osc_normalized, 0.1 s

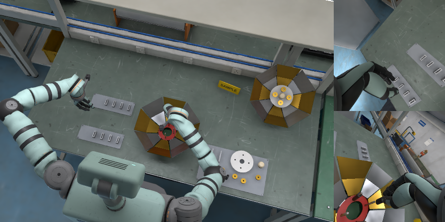R 501 -40 173, -1 -1 -100, 81 58 -1, 3, tips 13 31 104, 17 44 105, 3 50 106. L 429 322 216, -1 -60 -80, 15 -80 59, 16, tips 13 -25 105, 20 -54 105, 6 -54 106. Base. Camera -142 -235 1718, 39 12 -91, 27 -96 -1

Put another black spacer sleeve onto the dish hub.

[0.002, -0.001, -0.023, 0.000, 0.000, 0.000, 1.00, 0.000, 0.000, 0.000, 0.000, 0.000, 0.000, 0.000, 0.000, 0.000, 0.000, 0.000, 0.000, 0.000, 0.000, 0.000, 0.58, 0.000, 0.000, 0.000, 0.000, 0.000, 0.000, 0.000, 0.000, 0.000, 0.000, 0.000, 0.000]
